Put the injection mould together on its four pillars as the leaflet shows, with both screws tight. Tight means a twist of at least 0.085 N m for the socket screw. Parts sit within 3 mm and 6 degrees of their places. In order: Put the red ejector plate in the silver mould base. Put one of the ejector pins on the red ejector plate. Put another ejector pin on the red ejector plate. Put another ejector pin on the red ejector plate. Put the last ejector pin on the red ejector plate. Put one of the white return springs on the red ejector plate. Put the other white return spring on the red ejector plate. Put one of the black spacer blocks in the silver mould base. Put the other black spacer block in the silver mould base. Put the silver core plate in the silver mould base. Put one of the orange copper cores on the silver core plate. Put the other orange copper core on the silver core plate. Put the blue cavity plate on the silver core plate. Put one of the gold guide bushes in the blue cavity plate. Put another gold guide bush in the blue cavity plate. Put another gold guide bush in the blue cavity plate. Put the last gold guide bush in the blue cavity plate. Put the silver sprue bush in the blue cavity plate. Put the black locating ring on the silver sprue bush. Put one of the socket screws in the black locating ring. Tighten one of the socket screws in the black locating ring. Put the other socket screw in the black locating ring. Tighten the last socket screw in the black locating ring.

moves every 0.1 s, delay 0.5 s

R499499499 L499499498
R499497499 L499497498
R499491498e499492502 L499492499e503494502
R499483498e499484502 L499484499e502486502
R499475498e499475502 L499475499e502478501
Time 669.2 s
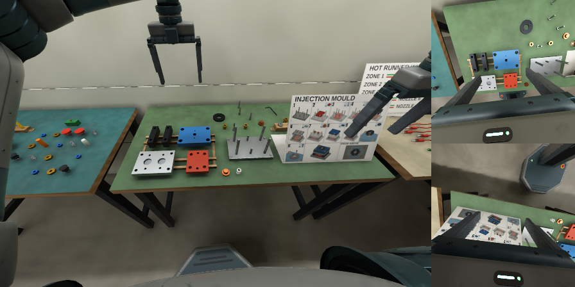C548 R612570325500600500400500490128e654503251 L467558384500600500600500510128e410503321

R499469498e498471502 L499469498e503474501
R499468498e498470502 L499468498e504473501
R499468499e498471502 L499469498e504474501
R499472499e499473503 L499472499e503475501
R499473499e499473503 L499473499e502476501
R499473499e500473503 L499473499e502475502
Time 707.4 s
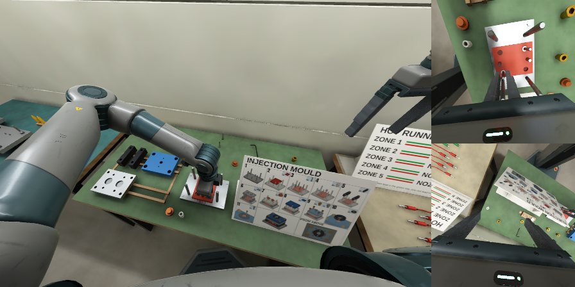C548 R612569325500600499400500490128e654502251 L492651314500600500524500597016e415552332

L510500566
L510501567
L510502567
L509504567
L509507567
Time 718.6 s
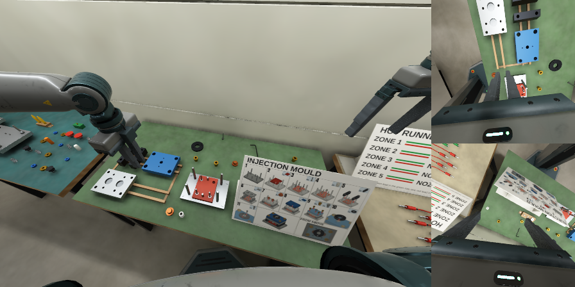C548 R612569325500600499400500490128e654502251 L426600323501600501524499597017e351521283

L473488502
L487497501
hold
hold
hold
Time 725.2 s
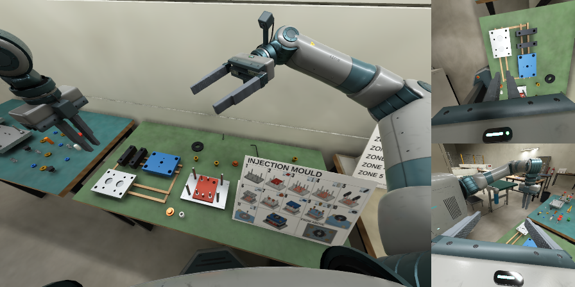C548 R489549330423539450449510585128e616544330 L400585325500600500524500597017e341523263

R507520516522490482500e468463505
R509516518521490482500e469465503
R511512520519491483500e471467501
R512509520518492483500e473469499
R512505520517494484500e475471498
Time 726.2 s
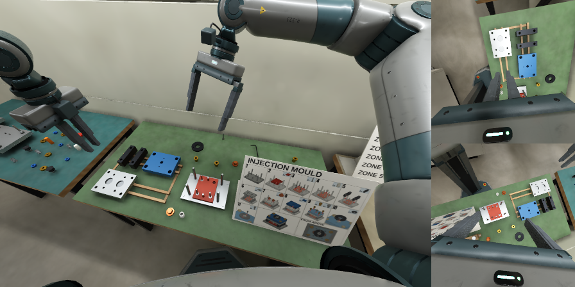C548 R491569342475594477423495563128e589512335 L400585325500600500524500597017e341523263

R508496511508497493500e487486497
R507495508506498494500
R506496505505499495500
R504498503
hold
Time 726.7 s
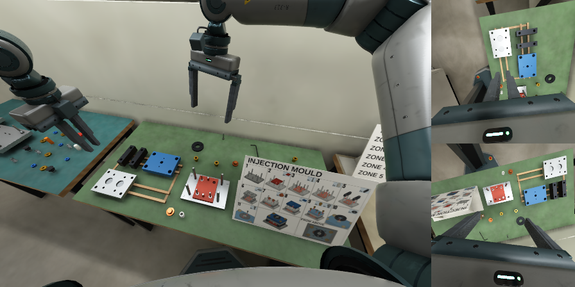C548 R495569350493600493418498558128e582503334 L400585325500600500524500597017e341523264

hold
hold
hold
hold
hold
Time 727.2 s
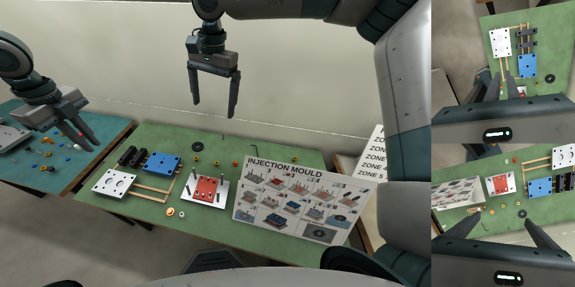C548 R497568353500600499417500556128e580500333 L400585325500600500524500597017e342523264

hold
R502498498
R503498497
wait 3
R501493499501500500460
R502489501501500500460
R504499510500500500460
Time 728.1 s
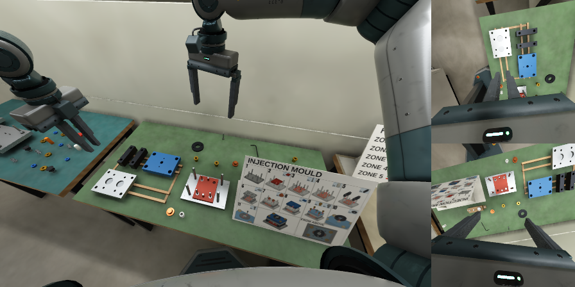C548 R497568353500600500417500556128e580500332 L400585325500600500524500597017e341523263

R506517520500500500460
R509536530500500500460
R510546536500500500469
R511552538e499533514
R510553537
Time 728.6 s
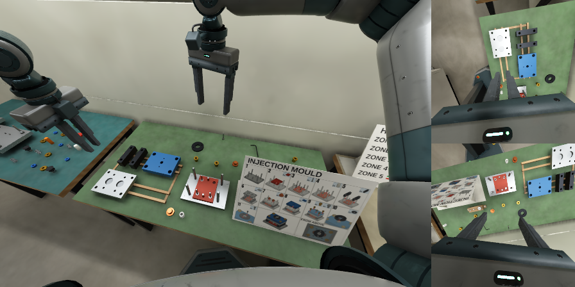C548 R497566353500600500417500556088e580499332 L400585325500600500524500597017e341523263

R511552536
R510552536
R511552537
R510553538
R511553538
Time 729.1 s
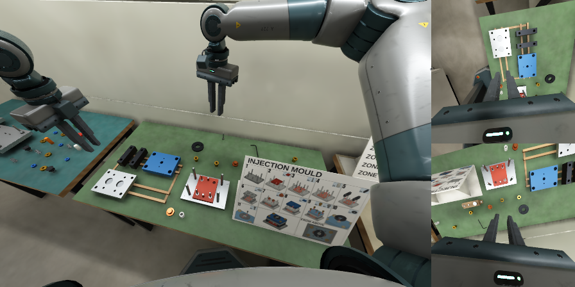C548 R501582367500600499417501556024e580509336 L400585325500600500524500597017e341523263

R510553538e488536508
R510552537502499500500e484535508
R510552537
R510552537
R510552538
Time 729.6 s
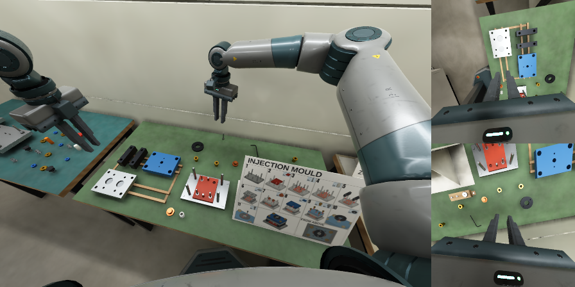C548 R505608385500600499417501556024e577528342 L400585325500600500524500597017e341523263

R510551537
R509548534
R507539525
R504527516
R502514507
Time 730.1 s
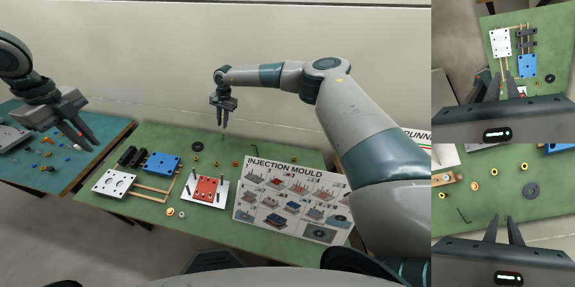C548 R509631402501600499417501555024e570544345 L400585325500600500524500597017e341523263

hold
hold
R501499499
hold
hold
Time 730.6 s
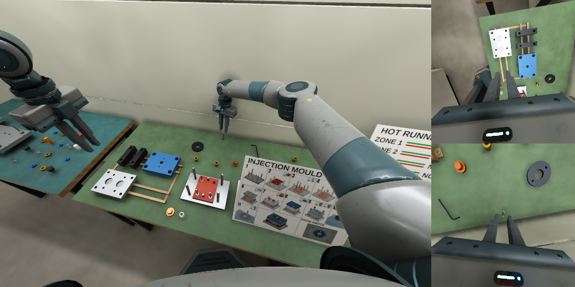C548 R512647412500600500417501555024e561557346 L400585325500600500524500597017e341523263

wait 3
R502504498
R502509498
R502516497
R501519498500501501500
R501520498
R501520498
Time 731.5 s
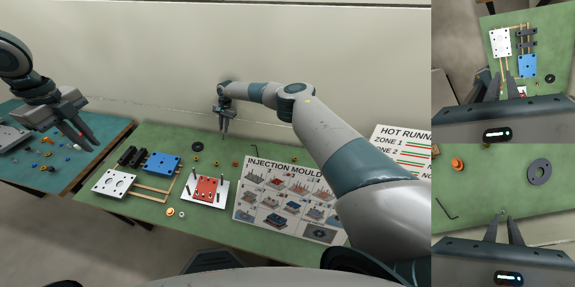C548 R512648413500600500417500555024e560557346 L400585325500600500524500597017e341523263

R501518498500500500500
R501515499
R501509499
hold
hold
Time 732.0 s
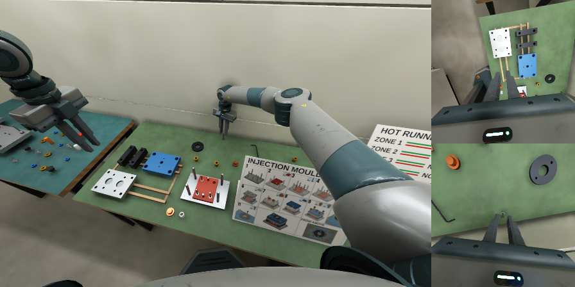C548 R512655412500600500417500556024e559562345 L400585325500600500524500597017e341523263

R501499498500500500476
hold
hold
hold
hold
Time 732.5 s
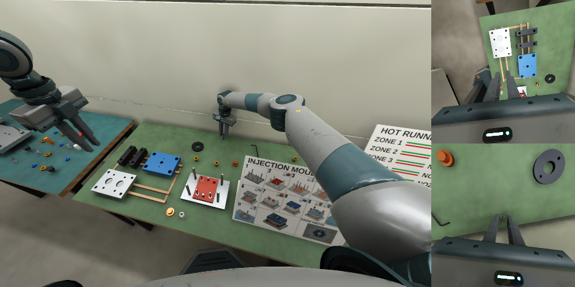C548 R512661412500600500417500556024e557565345 L400585325500600500524500597017e341523263

hold
R501491498
R500483495500501500500
R498477481501507500500
R495477463500515500500
R493481446500523501500e537470501
R491484436499527501500e533473499
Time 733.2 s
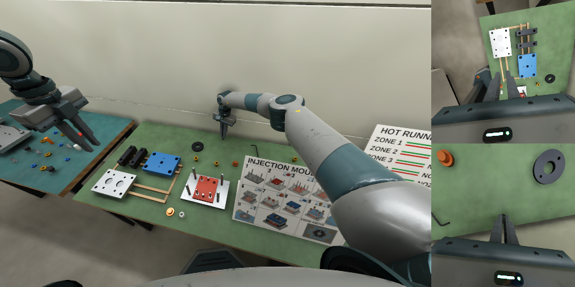C548 R512660412500600500417500556007e557565345 L400585325500600500524500597017e341523263

R490488431499529501500e528477498
R490490429498530501500e522480498
R489490429498530501500e515483498
R489491429498530500500e510484498
R489491429499530500500
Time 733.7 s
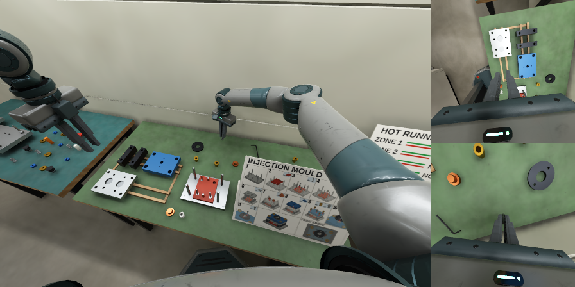C548 R510652400500600501429499570007e571553345 L400585325500600500524500597017e341523263

R489492429499530500500
R489492430499530500500
R489493430499530500500
R489494432499529501500e488496501
R490496436499527501500e486499502 Le501499502
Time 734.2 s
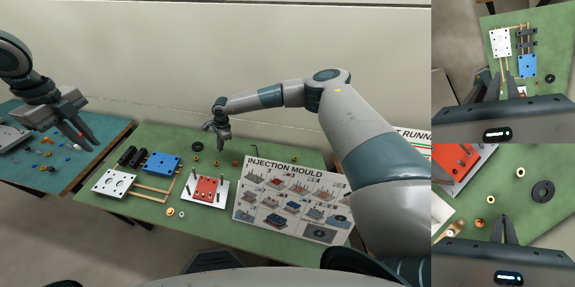C548 R504648370500600501466499594007e578545344 L400585325500600500524500597017e341523263

R493502453499520500500
R496507473499512500500
R499510488
hold
hold
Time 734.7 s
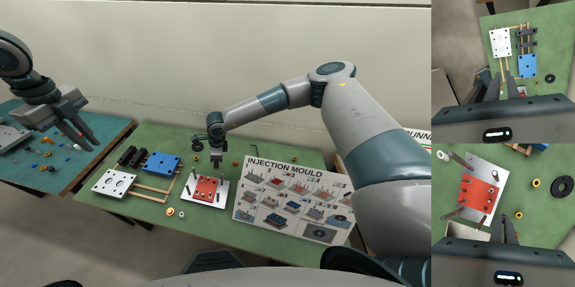C548 R500645343500600501506499600007e577542345 L400585325500600500524500597017e341523263

hold
hold
hold
hold
hold
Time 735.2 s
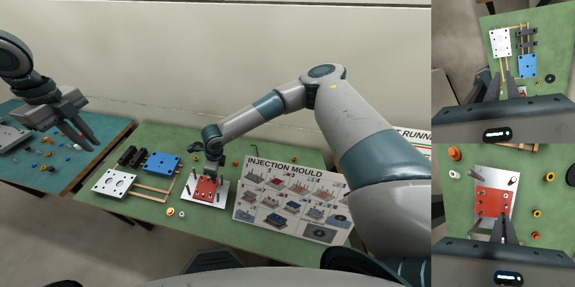C548 R498648331500600500524500597007e573544345 L400585325500600500524500597017e342522263

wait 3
R502503499
R502507499
R502511499
R502511499
R501509499
R501506499
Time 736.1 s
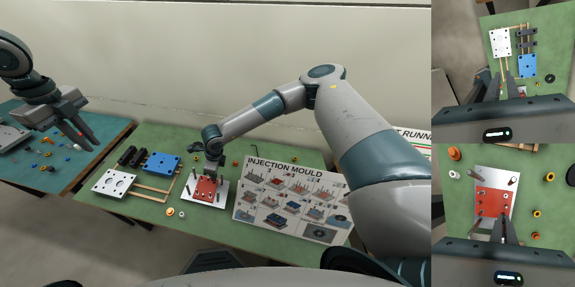C548 R498648331500600500524500597007e573544345 L400585325500600500524500597017e342522263

hold
hold
hold
R501503499 L501492499
R501506499 L498487499
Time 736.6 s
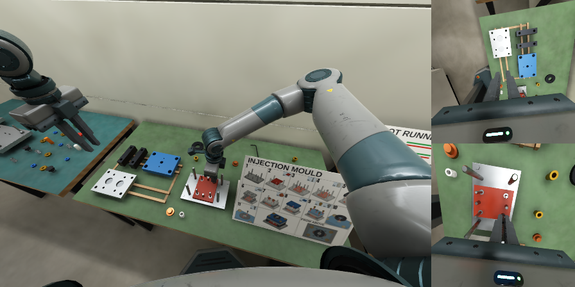C548 R498652331500600500524500597007e573548345 L400585325500600500524500597017e342522263

R501506499 L486489498
R501503499501500500510 L474498496
L472506496
R501500499 L479509497
R501491499 L489507498
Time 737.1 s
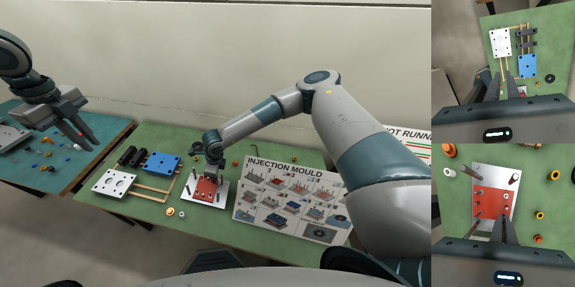C548 R498654331500600500524500597007e573549345 L399583325500600500524500597017e342522263

R502481499
R502465499e504474499
R499452496e501465498
R488450486e489465499
R476459473e475474501
